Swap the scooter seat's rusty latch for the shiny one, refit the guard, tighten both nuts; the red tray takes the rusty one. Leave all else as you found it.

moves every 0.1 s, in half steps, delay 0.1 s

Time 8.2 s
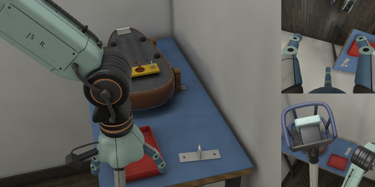C535 R480639367499600500505500600142t500418647i571541647m429541647e414519370

hold
B500501500
B500504502
B499508504
B499512505
B499516507
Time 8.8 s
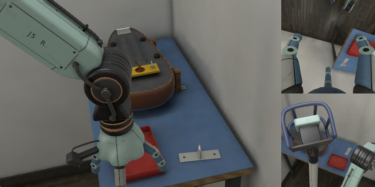C535 R480639369499600500505500600142t500418647i571541647m429541647e414519372

B498520509
B498523510
B498526511
B497529512
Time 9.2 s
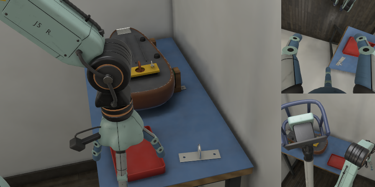C535 R480639382500600500502500600142t500418647i571541647m429541647e414519384

B497531514
B497533515
B497536516
B496538516
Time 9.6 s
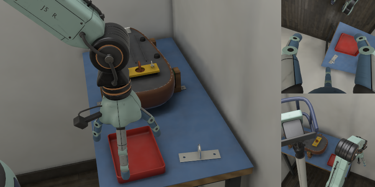C535 R478639399500600500498500600142t500418647i571541647m429541647e412519399

B496538516
B496537516
B497537517
B497538517
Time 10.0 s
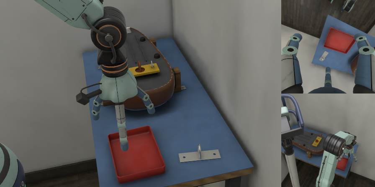C535 R476639421500600500493500600142t500418647i571541647m429541647e410519417

B497537516
B496536516
B496534515
B497533514
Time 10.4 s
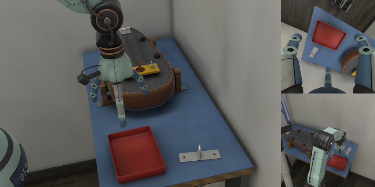C535 R473639439500600500488500599142t500418647i571541647m429541647e407519430

B498530513
B498527512
B498525511
B498521509
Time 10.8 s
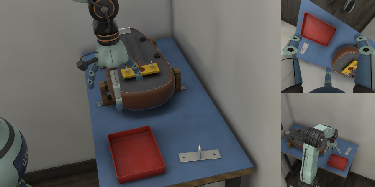C535 R469639457500600500484500599142t500418647i571541647m429541647e404519447

B498518508
B498514506
B499510504
B500506502
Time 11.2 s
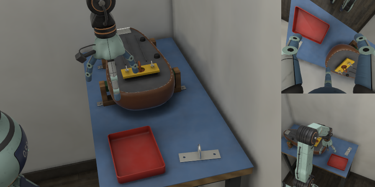C535 R466639467500600500482500598142t500418647i571541647m429541647e402519453

hold
hold
hold
hold
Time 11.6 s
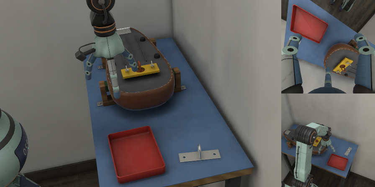C535 R466639467500600500481500598142t500418647i571541647m429541647e402519454

hold
R502500514500534500500t500507500i494497500m506497500
R503502530500568500500t500512500i490494500m510494500
R503502540500590500500t500511500i490494500m510494500
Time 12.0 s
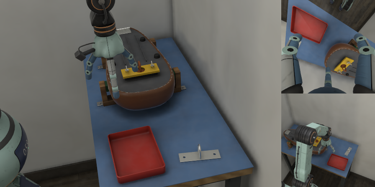C535 R467639469500600500499500600139t500423647i567539647m433539647e402520455

R504502542500598500500t500509499i491495499m509495499
R506502546502606499500t500506500i491495500m509495500
R508502545502604499500t500505500i490495500m510495500
R505502544500608500500t500505500i490494500m510494500
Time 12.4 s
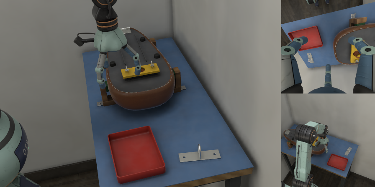C535 R468639479500600500566500575111t500435647i554531647m446531647e405521458

R505502544500606500500t500507500i490494500m510494500
R506502546502608499500t500508500i490494500m510494500
R505500544502606499500t500508500i490494500m510494500
R505502544502606499500t500508500i490494500m510494500
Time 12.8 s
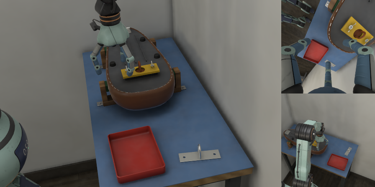C535 R469639489500600499600500505087t500443647i542524647m458524647e407522461

R506502546502606499500t500509500i490494500m510494500
R506502546502608499500t500509500i489494500m511494500
R505502544502608499500t500511500i495497500m505497500
R503506545503606501500t500512500i495497500m505497500
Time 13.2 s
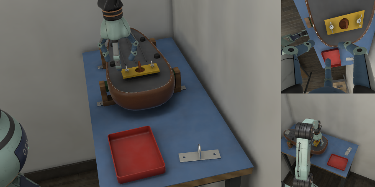C535 R470640498500600499574499433061t500454647i530517647m470517647e410524465

R504514542503600501500t500512500
R503526530500568500500t500502499i496498499m504498499
R502530514500536500500t500504498i492495497m508495497
R500520504t500502499i498499499m502499499
